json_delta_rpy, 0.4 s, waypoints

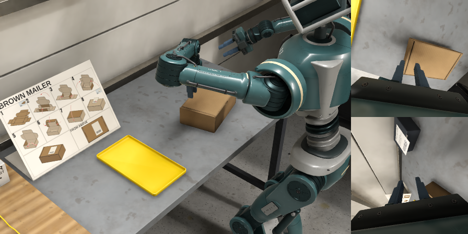R 548 -229 176, 70 48 -53, -45 -29 -85, 32. L 440 126 174, 4 -13 -99, 27 -95 13, 26. Base. Camera -483 1277 1120, 54 -61 -59, -76 -65 -1

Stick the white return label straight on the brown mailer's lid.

{"right": {"position": {"x": 88.5, "y": -3.2, "z": -28.7}, "rotation": {"roll": 11.2, "pitch": -2.1, "yaw": -25.5}}, "left": {"position": {"x": 2.9, "y": 3.1, "z": 2.7}, "rotation": {"roll": -0.5, "pitch": -0.1, "yaw": -2.1}}, "base": {"forward": 0.0, "left": 0.1, "turn_left": 0.0}}
